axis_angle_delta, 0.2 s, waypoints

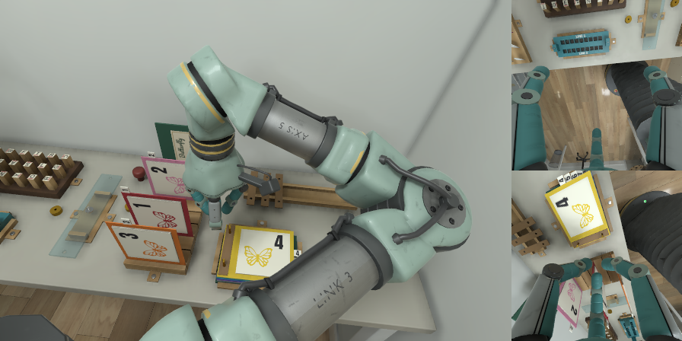R 310 -371 187, 1 0 -100, -26 97 0, 18, tips 0 -17 147, 14 9 146, -15 9 147. L 483 165 328, 0 0 -100, 0 -100 0, 142, tips 0 82 147, 71 -41 147, -71 -41 147. Base. Camera 13 -316 595, 65 -26 -71, -32 -94 5

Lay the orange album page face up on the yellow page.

right position: 0.0 2.1 1.7; rotation: 0.00 0.00 1.00 13.0; gripper: 1.8; thumb: 0.0 0.0 0.0; index: 0.0 0.0 0.0; middle: 0.0 0.0 0.0
left position: 0.0 0.0 0.0; rotation: -0.74 -0.61 0.28 0.1
base: 0.0 0.0 0.0
